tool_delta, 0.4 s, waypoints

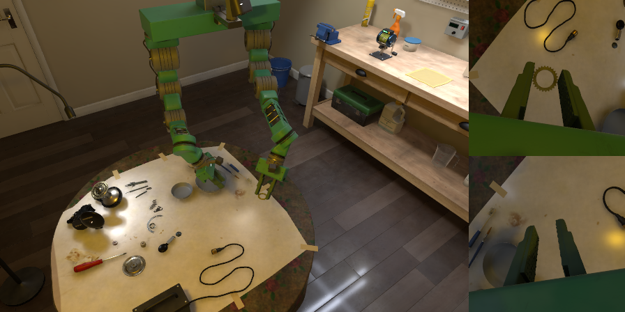R -42 946 885, 57 82 -2, -4 0 -100, 26. L 108 920 797, -33 79 -52, -85 -1 53, 34. Base. Camera 1133, 0 67 75, 100 0 0

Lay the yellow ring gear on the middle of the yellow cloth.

R498503497500500500500 L504501502500500500495 B501535534
